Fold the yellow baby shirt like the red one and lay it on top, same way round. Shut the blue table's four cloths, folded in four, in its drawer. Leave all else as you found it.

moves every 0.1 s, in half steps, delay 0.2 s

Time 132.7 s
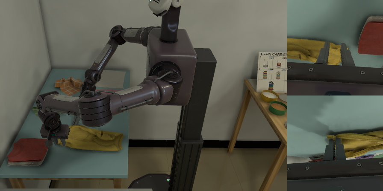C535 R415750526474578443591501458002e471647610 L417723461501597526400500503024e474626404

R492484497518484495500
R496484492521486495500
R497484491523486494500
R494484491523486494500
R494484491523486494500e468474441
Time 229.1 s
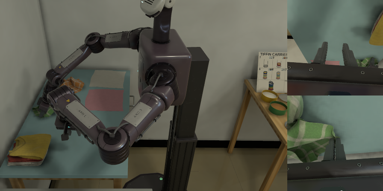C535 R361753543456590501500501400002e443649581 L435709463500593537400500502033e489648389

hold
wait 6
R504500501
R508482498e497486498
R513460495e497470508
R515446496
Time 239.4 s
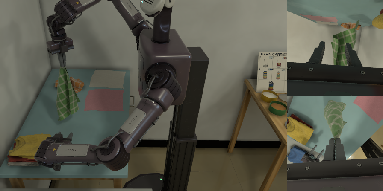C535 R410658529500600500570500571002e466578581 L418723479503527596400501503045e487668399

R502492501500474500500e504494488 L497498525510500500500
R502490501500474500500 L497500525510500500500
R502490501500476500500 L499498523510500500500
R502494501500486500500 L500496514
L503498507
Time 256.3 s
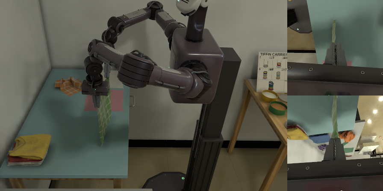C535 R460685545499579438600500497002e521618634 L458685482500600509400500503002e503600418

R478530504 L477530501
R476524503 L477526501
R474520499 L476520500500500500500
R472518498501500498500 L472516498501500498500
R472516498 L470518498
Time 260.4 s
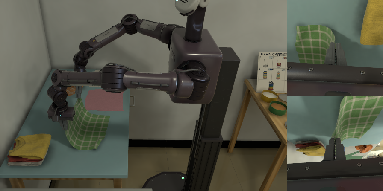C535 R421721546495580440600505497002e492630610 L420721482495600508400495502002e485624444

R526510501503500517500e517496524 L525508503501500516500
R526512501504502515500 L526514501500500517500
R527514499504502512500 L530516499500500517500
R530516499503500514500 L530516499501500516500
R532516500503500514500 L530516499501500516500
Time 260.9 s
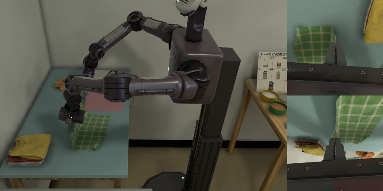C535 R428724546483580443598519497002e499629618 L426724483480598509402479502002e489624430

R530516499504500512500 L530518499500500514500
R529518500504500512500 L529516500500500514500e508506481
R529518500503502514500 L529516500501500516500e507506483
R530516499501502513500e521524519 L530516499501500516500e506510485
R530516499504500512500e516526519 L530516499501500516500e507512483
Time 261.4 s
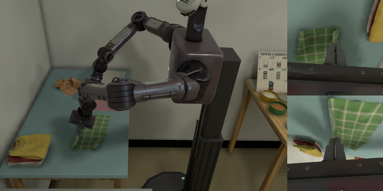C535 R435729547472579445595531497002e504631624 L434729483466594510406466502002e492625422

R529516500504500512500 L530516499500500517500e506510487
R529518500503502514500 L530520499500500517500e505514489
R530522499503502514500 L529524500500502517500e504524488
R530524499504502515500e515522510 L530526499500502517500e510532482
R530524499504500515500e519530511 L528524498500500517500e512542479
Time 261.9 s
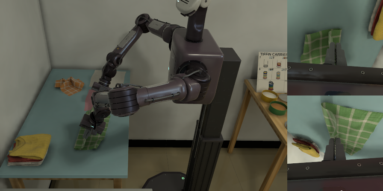C535 R442734547463577448591541497002e510636629 L441734483453588510412453502002e494629418

R532524500504500515500 L530524499500500517500e513540485
R530522502503502517500 L530524502500500517500e511538488
R530524502501502516500 L530524499502500518500e516540484
R530524499503502514500e512528504 L530524499501500516500e517540483
R526522498502502511500e513530502 L526520498501500513500e516536487
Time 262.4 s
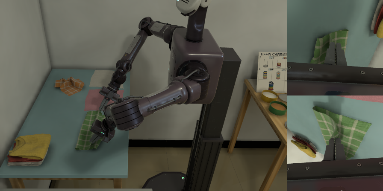C535 R450741547452572451584554498002e515643632 L449742483439579510421439502002e498640412

R520520499500500510500e510524500 L521520498500500510500e513534492
R518520498502500508500 L520522499502500508500e511530495
R520522499500500507500 L520522499502500508500e508528498
R520520499500500507500 L518520498500500510500e507528500
R518518498500500507500 L517518500500500507500e505526503
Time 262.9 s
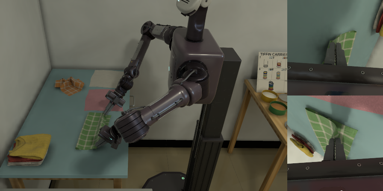C535 R456749547445568452578562498002e518649632 L455748483432572510427431502002e502648410

R514510497501500506500 L512510501e502514504
R506502499 L506502499501500503500e501506503
hold
hold
hold
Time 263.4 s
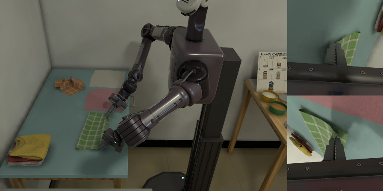C535 R458751547443567452577564498002e518651631 L457751483430570510429429502002e503652410

hold
L500498500
L499498502
L499498502
hold
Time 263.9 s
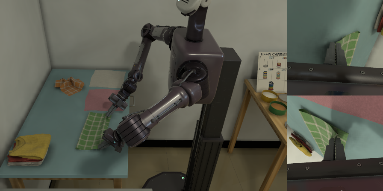C535 R458750547443567452577564498002e518651631 L457750483430570510429429502002e503652410

hold
R500496500500500500510 L501496498500500500510
L500494500e508506491
R498494499 L498494499e512510489
R498494499500500500516 L498496499500500500516e511510491
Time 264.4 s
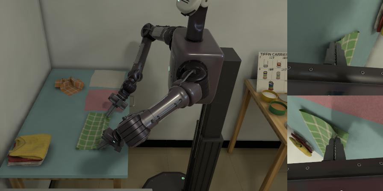C535 R458750547443567452577564498004e518651632 L456750484430571510429429502002e503652410

R498494499 L498494499e506504495
R498494499 L498494499
hold
R504498501 L504498501
R516496509e516502509 L521498498e510508492
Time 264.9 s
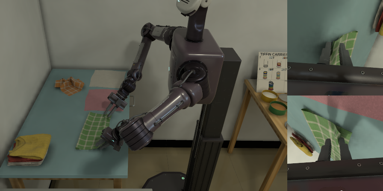C535 R457749547443567452577564498018e518650632 L455749483430571510429429502018e505653408

R529494518e532502517 L537496496e520512485
R535494519 L542494495e520512485
R535492519500500500504 L541492497501500498504e524512483
R524478519502502489500 L528482495500500490500e543514466
R515464520508504478508 L514470490499502480508e558514458
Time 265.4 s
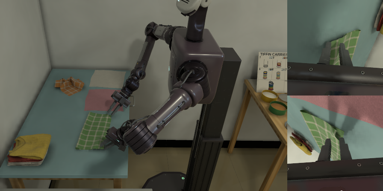C535 R464748551443567452577564498018e525649636 L463748483430571511429430501018e510656405

R511458520508504474500 L507464486500502476500
R512458518508504474500 L507462486500500476500
R512456521508504474503 L507462486498500474503
R514454522509506472500 L509460484498500472500
R514452522510506471504 L510458485499500470504
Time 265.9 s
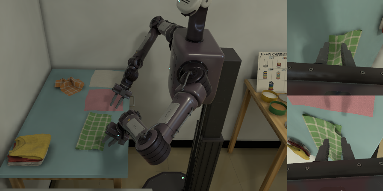C535 R468736557460583460590543498029e532640640 L466737480449586511414449503029e519657398

R513452523510506471500 L510458485499498470500
R512460518508504478500 L508466488499498477500
R507480507505502489500 L506484495
L504496501499500497500
hold
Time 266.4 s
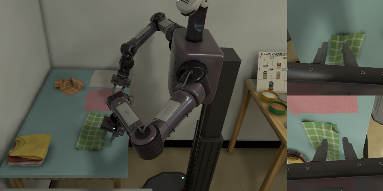C535 R470727562475591467597526497033e531636640 L468729477466593510406465502033e514654400

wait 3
R503498499
hold
hold
B500499500
B502492497
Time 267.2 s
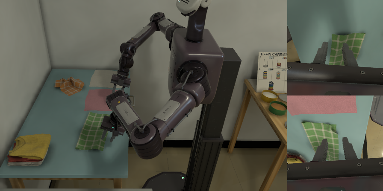C535 R470727562475591467597526497033e530636640 L468729477466594510406466502033e514654400

L502500501 B504479493
B507465489
B509456486
B509454485
B508459487
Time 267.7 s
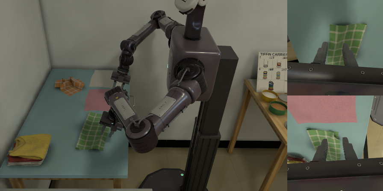C535 R469727578474591468596526494033e531636654 L464730493466594511406466505033e506654416

B506471491
B503486495
hold
hold
hold
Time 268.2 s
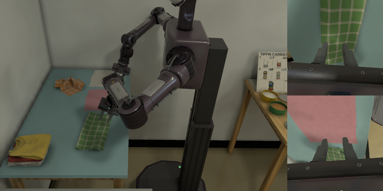C535 R468727595473591469596526491033e532636669 L460729511467594511406466508033e502654430

hold
hold
hold
L503498499
hold
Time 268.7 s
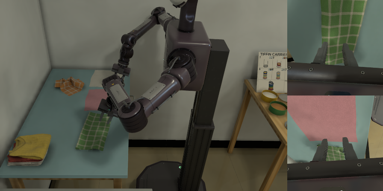C535 R468727595473591469596526491033e533636669 L460730511467594511406466508033e501654431

hold
R506500502502500501503 L503498492501500498500
R527508521507500505500 L502490470507500490500
R550516540510498510506 L501480442511498481500
R563518543512498511500 L502474426513498477500
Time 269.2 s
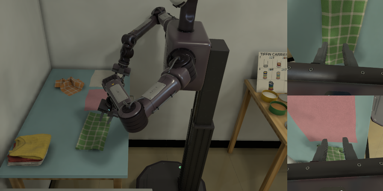C535 R471728598471591472596528492039e535636670 L460728506472595514405471507033e504653428

R564518544512498511500 L504474423513498477500
R563518546512498511500 L502476423513498477500
R559518548514498512505 L499478431515498479500
R559520548514498512500 L498486460509500487500
R557524544512498511500
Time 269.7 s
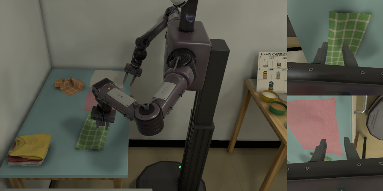C535 R487733609462591481593538498044e559634671 L460722488490596526401489503033e517645417

R548538533510500510500 L502498501
R539554524510502510500
R535562519512502508500e459504506
R535564517512502508500e441516508
R533562515510504510500
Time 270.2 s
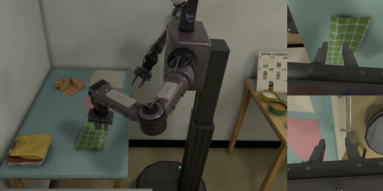C535 R499745618455589491589546502044e565631671 L460721486492596526400491503033e517644417

R533556515509504508500
R522534510507502505500
hold
hold
hold
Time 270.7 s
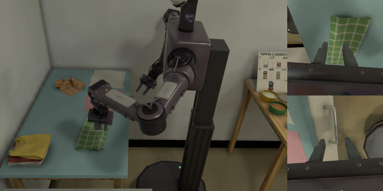C535 R505757622450587498587550504044e553638672 L460722486492596526400491503033e517644417

hold
L503500499
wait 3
R496512502500500507494
R491528503499500512489
R489534502499500512500e467544492
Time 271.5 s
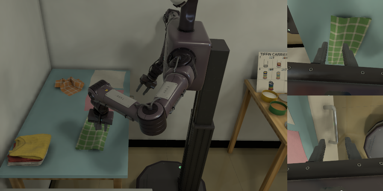C535 R505758622448586498586552504044e552639671 L460722486492596526400491503033e517644417

R489534502499500512483e477544491
R492534502498500513500e480544491
R487532501498500513500e482544488
R483532500
R477534499
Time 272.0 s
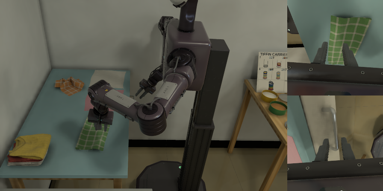C535 R501768622439579497579561503027e545651669 L460722486492596526400491503033e518644417

R472534498
R474532499
R483524500
R490516500
R494512498
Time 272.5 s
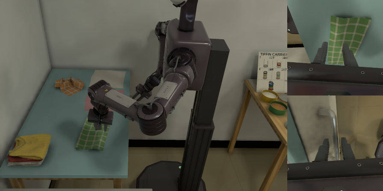C535 R494777622438579497579562503027e540658666 L460722486492596526400491503033e517644417

R494510498
R496506499
hold
hold
R503498499502500501491
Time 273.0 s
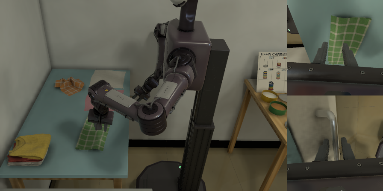C535 R492779622438579497579562503027e539660665 L460722486492596526400491503033e518644417

hold
hold
hold
R500500500500500500492
hold
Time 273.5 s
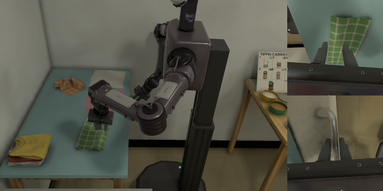C535 R493779622438578498578562503018e539660665 L460722486492596526400491503033e518644417

R500498500500500500494
R500498500500500500494
R500498500499500502494
hold
hold
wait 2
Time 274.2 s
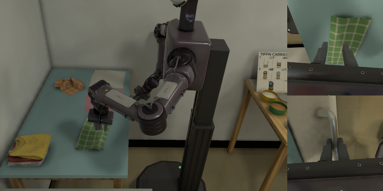C535 R493779622438578497578562504012e539660665 L460722486492596526400491503033e517644417

hold
R504498501
R507498500
R510498500
R514498500
R517498500
R519498501
hold
R519500501
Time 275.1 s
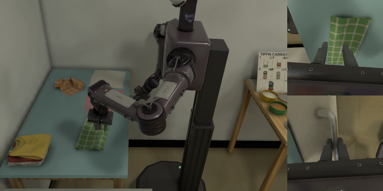C535 R493779622437578497578563504012e539661665 L459722486492596526400491503033e518644417

R517500500499502497500
hold
hold
R520500502
R524500500 L503498499
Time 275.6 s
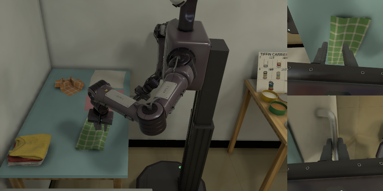C535 R493779622437578497578563504012e539661665 L460722486492596526400491503033e518644417

R526500501
R526500501
hold
hold
hold
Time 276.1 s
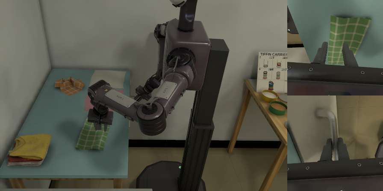C535 R495779622437578497578563504012e540661665 L460722486492596526400491503033e518644417

R522500500
R526500501
R526500501
R526500501
hold
hold
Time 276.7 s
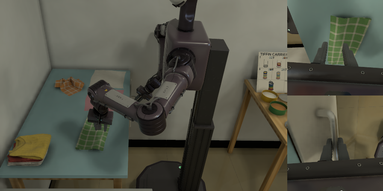C535 R497779622437578497578563504012e540661665 L460722486492596526400491503033e518644417

hold
R519500501
R523500501
R526500501
R526500501
hold
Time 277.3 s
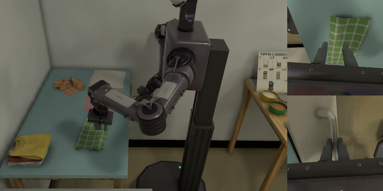C535 R498779622437578497578563504012e541661665 L459722486492596526400491503033e518644417

hold
hold
R530500502
R547500503499500494500
R555500501500500493500
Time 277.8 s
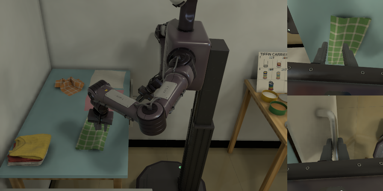C535 R500779622437578497578563504012e541661665 L459722486492596526400491503033e518644417

R554500503500502493500
R552500502500502493500
R552500502500500493500
R552500502500500493500
R552500502498500492500
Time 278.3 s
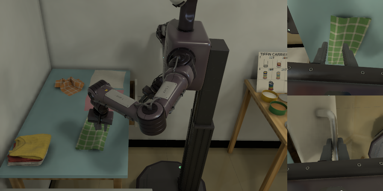C535 R510779623440580498580560504012e544661665 L460722486492596526400491503033e518644417

R552500502
R555500501500502493500
R555502501498502492500e517496504
R552502502498500492500e521494505
R552502502498500492500e519494504
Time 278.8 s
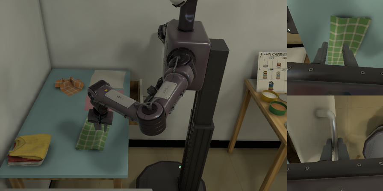C535 R518779623442582498582558504012e547661666 L460722486492596526400491503033e518644417

R552502502
R555502501498500492500
R555502501
R553502500498500492500
R552502502498500492500
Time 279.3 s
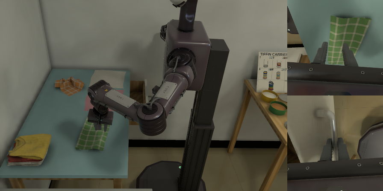C535 R528779624445584498584555504012e550661666 L459722486492596526400491503033e518644417

R553502500498500492500
R550502501498500492500
R540502501
hold
hold
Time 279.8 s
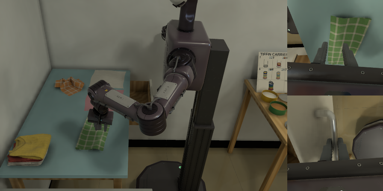C535 R537779624448585498585552504012e552662666 L460722486492596526400491503033e518644417

hold
R526502501499500494500
R536502501498500492500
R543502501500500490500
R543502501500500490500
R543502501500502490500
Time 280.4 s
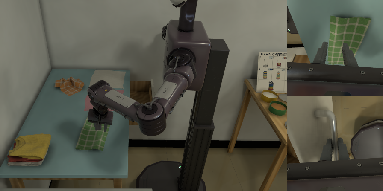C535 R539779624449586498586551504012e552662666 L459722486492596526400491503033e518644417

R540502501
R532502500498500492500
hold
hold
R527502499
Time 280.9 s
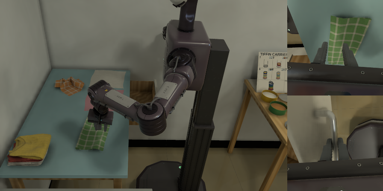C535 R545779624453588498588547504012e553661666 L460722486492596526400491503033e518644417

R538502502498500492500
R543502501
R543502501498502492500
R543504501500502490500
R539504500500500490500
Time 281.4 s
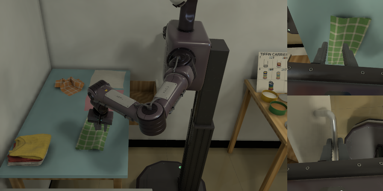C535 R549779625454589498589546504012e554661666 L460722486492596526400491503033e518644417

R532504500498500492500
hold
hold
hold
R529504500
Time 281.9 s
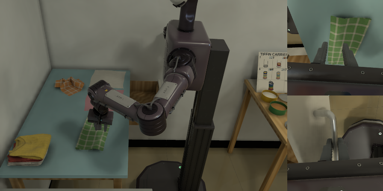C535 R552779625457590499590543504012e554661666 L460722486492596526400491503033e518644417

R539504500498500492500
R543504501
R542504500498500492500
R543504501498500492500
R540504501498500492500
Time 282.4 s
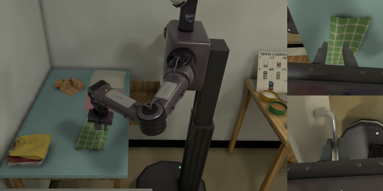C535 R557779625459591499591541504012e555662666 L460722486492596526400491503033e518644417

R532504500
hold
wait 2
R513504499499502494510
R510504500499502494512
R506504499498500496500
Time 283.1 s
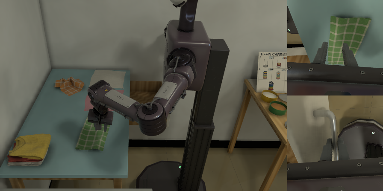C535 R560779625460592499592540504012e556662666 L460722486492596526400491503033e517644417

R504500498
R504484501
R512466501e512470511
R519458501e516466511
R518456498501500498500
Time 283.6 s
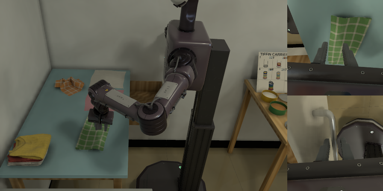C535 R561777625462592498592538504024e557658667 L460722486492596526400491503033e517644417

R507450497501500491500
R497442498501500481500
R489438498500500478500
R491442496499500480500
R497464498499500487500
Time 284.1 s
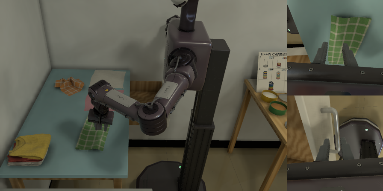C535 R563763625471596499596529504024e557640671 L460722486492596526400491503033e517644417

R501488498
hold
hold
hold
hold
